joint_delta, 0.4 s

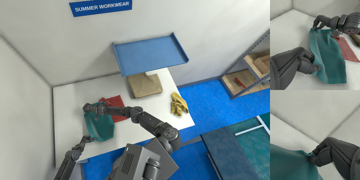R joints 53 1 -77 43 16 -8 42, 658 100 51, 37 29 -88, 69 55 47, 1, tips 16 26 106, 18 40 105, 6 39 106, -11 38 102, -23 47 92. L joints 28 63 -65 107 83 -25 50, 415 156 59, -25 -79 -57, -92 2 38, 0, tips 13 -34 105, 19 -46 107, 4 -43 107, -10 -38 102, -23 -40 92. Torso joints 791. Base. Camera 119 49 1214, 35 -32 -88, -59 -80 6

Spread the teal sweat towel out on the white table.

R522451447406550522508499t498526490i497487494m498492496r500500500l500500499 Lt501482493i497514494m500508496r500499500l500499500 B500500500
